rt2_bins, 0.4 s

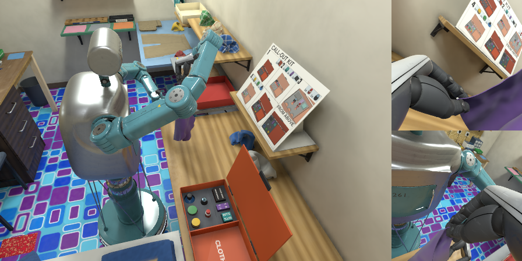R 387 -19 460, -20 -16 -97, -64 77 1, 0, tips 16 47 124, 22 54 127, 4 45 123. L 414 50 223, 14 -99 -9, -99 -14 0, 0, tips 15 -38 125, 22 -52 126, 4 -48 126. Base. Camera 234 -949 1012, 17 73 -66, 97 -23 0

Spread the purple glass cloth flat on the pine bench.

0 128 128 128 128 128 128 255 128 128 128 128 128 128 128 128 128 128 128 128 128 128 128 255 131 108 117 127 143 120 129 135 123 128 128 128
